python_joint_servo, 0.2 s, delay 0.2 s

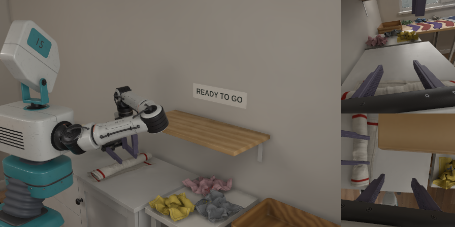R joints 128 64 -106 129 -71 93 82, 344 -255 228, 9 -2 -100, -31 -95 -1, 75. L joints 58 17 -70 74 -57 54 -74, 455 -147 113, -21 -92 -34, -97 23 1, 85. Torso joints 302. Base. Camera -827 -1206 839, 81 51 -29, 53 -85 -1
right.servo_j([2.226, 1.117, -1.842, 2.258, -1.236, 1.624, 1.425])
right.gripper.move(0.075)
left.servo_j([1.012, 0.294, -1.218, 1.289, -0.991, 0.950, -1.297])
left.gripper.move(0.085)
torso.move(0.302)
base.move(0.000, 0.000, 0.000)

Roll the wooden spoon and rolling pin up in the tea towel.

left.servo_j([0.978, 0.330, -1.195, 1.260, -0.969, 1.000, -1.368])
